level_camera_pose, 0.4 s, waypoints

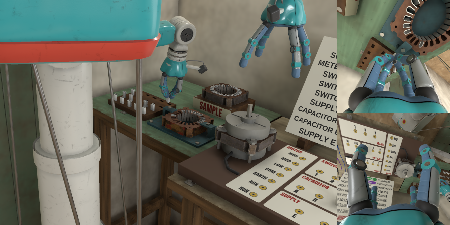R 231 212 780, 0 100 0, -28 0 96, 126, tips 0 -73 123, 72 0 123, 0 72 123, -72 0 123. L 28 449 1186, -11 99 13, 63 17 -76, 10, tips 0 12 124, 8 0 124, 0 -11 124, -9 0 124. Base. Camera 534, 2 40 92, 100 -6 0
R558553445500600500472500596126t500500500i500500500m500500500r500500500 L507612547489599513563517424010t500500500i500500500m500500500r500500500 B500500500

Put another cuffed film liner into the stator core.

L524612524493599511555513417000t500495498i494500497m500508496r506500497
